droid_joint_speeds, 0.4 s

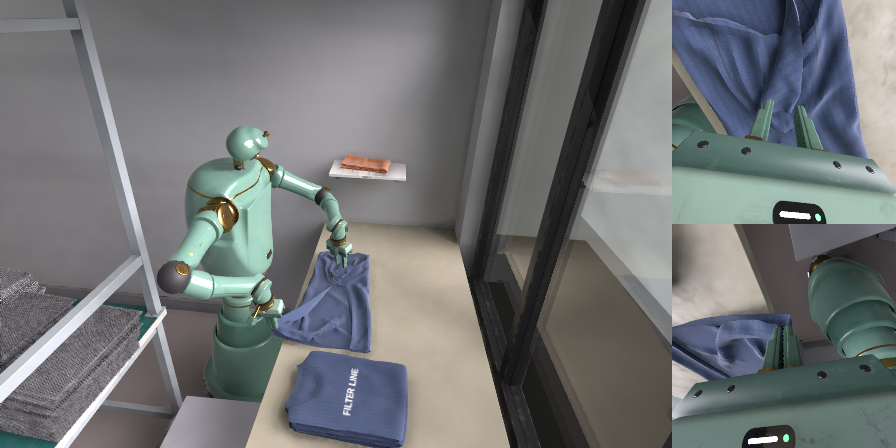R joints 24 90 -60 136 74 -56 -22, 267 -321 872, 12 22 -97, -99 1 -12, 3. L joints 66 24 -80 99 97 -121 -7, 445 107 882, 8 15 -99, 87 -49 -1, 30. Torso joints 362. Base. Camera 676 -1376 1877, -15 87 -47, 98 17 1

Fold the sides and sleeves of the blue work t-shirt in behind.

[-0.07, 0.03, -0.07, 0.03, -0.14, 0.14, 0.05, 0.96, 0.00, 0.00, 0.00, 0.00, 0.00, 0.00, 0.00, 0.73, 0.000, 0.000, 0.000, 0.000]
